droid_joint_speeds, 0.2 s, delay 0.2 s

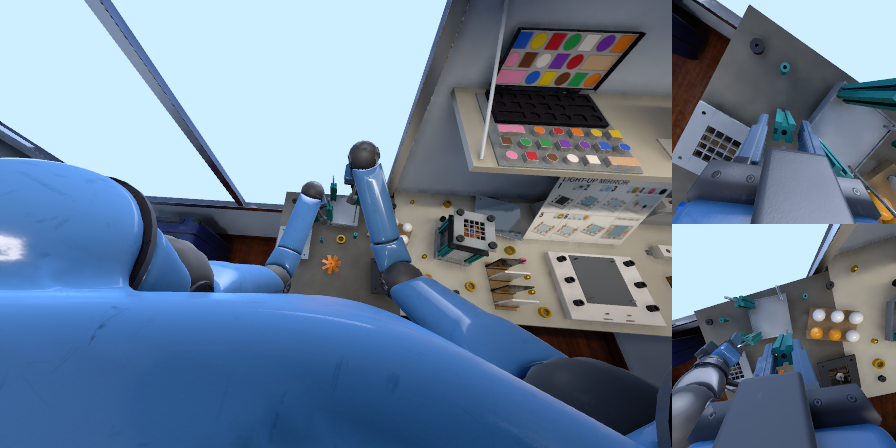R joints -34 28 92 -8 -105 24, 555 68 302, 29 3 -96, 12 -99 0, 25. L joints -1 7 85 -10 -79 35, 535 245 103, 24 16 -96, 55 -84 0, 44. Torso joints 830. Base. Camera 91 17 935, 43 12 -89, 28 -96 0

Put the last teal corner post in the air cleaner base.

[0.00, 0.00, -0.06, 0.00, 0.06, 0.00, 1.00, 0.01, 0.01, -0.02, 0.00, 0.00, 0.00, 1.00, 0.000, 0.000, 0.000, 0.00]
